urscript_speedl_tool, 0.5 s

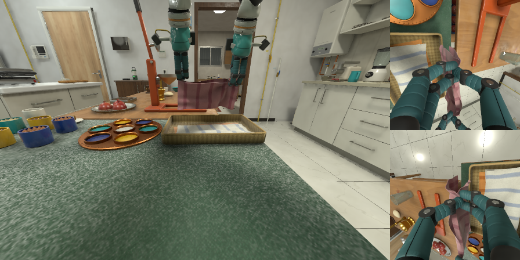R 142 13 523, 0 90 43, 1 43 -90, 0, tips 0 6 139, 12 16 145, -12 15 145. L -41 1 507, 0 90 43, 1 -43 90, 0, tips 0 3 139, 12 -3 141, -12 10 141. Base. Head 0 22. Camera 180, 0 38 93, 100 0 0

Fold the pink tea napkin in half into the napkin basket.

speedl(in_tool([0.000, 0.013, 0.010, 0.00, 0.00, 0.00]), a=5) # right
rq_move(255) # right
set_thumb([0.000, 0.000, 0.000]) # right
set_index([0.000, 0.000, 0.000]) # right
set_middle([0.000, 0.000, 0.000]) # right
speedl(in_tool([0.000, -0.010, 0.010, 0.00, 0.00, 0.00]), a=5) # left
rq_move(255) # left
set_thumb([0.000, 0.000, 0.000]) # left
set_index([0.000, 0.000, 0.000]) # left
set_middle([0.000, 0.000, 0.000]) # left
set_base([0.000, 0.000, 0.000])
set_head([0.00, 0.00])
